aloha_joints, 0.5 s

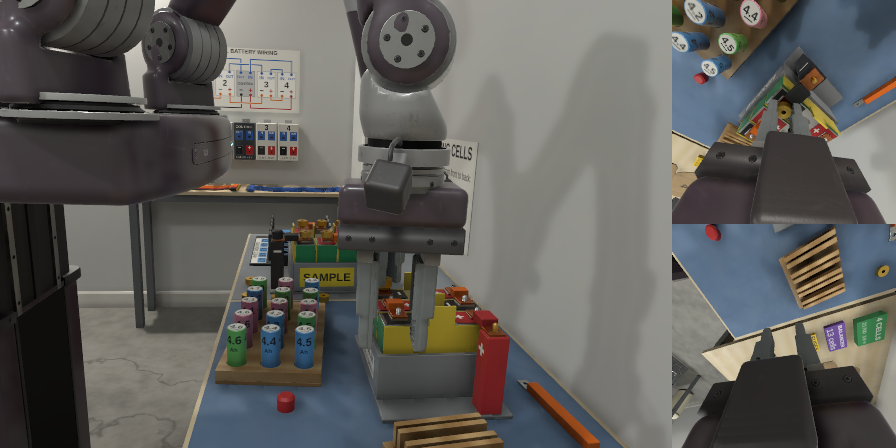R joints 16 13 46 107 0 13 -100, 336 -269 179, 0 0 -100, 100 -10 0, 32. L joints -28 33 38 93 0 17 153, 375 19 132, 0 0 -100, 82 58 0, 20. Torso joints 829. Base. Camera 263 -639 349, 6 98 -21, 100 -5 3
[-0.494, 0.571, 0.662, 1.621, 0.007, 0.290, 2.673, 0.21, 0.280, 0.226, 0.808, 1.876, -0.006, 0.233, -1.746, 0.34, 0.829, 0.000, 0.000, 0.000]

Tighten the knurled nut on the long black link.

[-0.495, 0.571, 0.660, 1.621, -0.009, 0.288, 2.418, 0.00, 0.280, 0.227, 0.807, 1.875, -0.006, 0.234, -1.746, 0.34, 0.829, 0.000, 0.000, 0.000]
